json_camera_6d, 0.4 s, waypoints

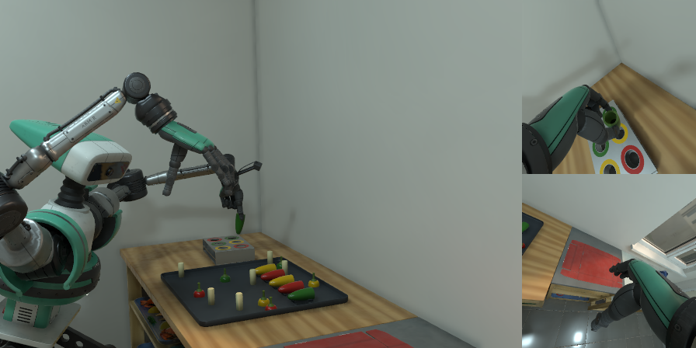R -122 29 1208, 3 99 14, 100 -3 3, 96, tips 15 -12 123, 21 106 124, 4 106 125, -13 107 122, -28 104 102. L -73 144 2208, 21 96 16, 16 13 -98, 18, tips 15 -23 125, 15 -68 125, 6 -44 73, -10 -40 65, -21 -40 58. Base. Camera 579, -3 -99 -13
{"right": {"position": [-0.122, 0.029, 1.208], "rotation": [-0.030, -0.135, 0.990, 0.999, -0.035, 0.025], "gripper": 0.096, "thumb": [0.015, -0.012, 0.123], "index": [0.021, 0.106, 0.124], "middle": [0.004, 0.106, 0.125], "ring": [-0.013, 0.107, 0.122], "little": [-0.028, 0.104, 0.102]}, "left": {"position": [-0.073, 0.144, 2.208], "rotation": [0.964, -0.230, 0.131, 0.163, 0.129, -0.978], "gripper": 0.018, "thumb": [0.015, -0.023, 0.125], "index": [0.015, -0.068, 0.125], "middle": [0.006, -0.044, 0.073], "ring": [-0.010, -0.040, 0.065], "little": [-0.021, -0.040, 0.058]}, "base": [0.000, 0.000, 0.000]}

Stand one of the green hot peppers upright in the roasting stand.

{"right": {"position": [-0.122, 0.029, 1.208], "rotation": [-0.030, -0.134, 0.991, 0.999, -0.035, 0.025], "gripper": 0.096, "thumb": [0.015, -0.012, 0.123], "index": [0.021, 0.106, 0.124], "middle": [0.004, 0.106, 0.125], "ring": [-0.013, 0.107, 0.122], "little": [-0.028, 0.104, 0.102]}, "left": {"position": [-0.093, 0.147, 2.264], "rotation": [0.962, -0.264, 0.076, 0.116, 0.142, -0.983], "gripper": 0.016, "thumb": [0.015, -0.024, 0.124], "index": [0.015, -0.066, 0.125], "middle": [0.006, -0.044, 0.073], "ring": [-0.010, -0.040, 0.065], "little": [-0.021, -0.040, 0.058]}, "base": [0.000, 0.000, 0.000]}
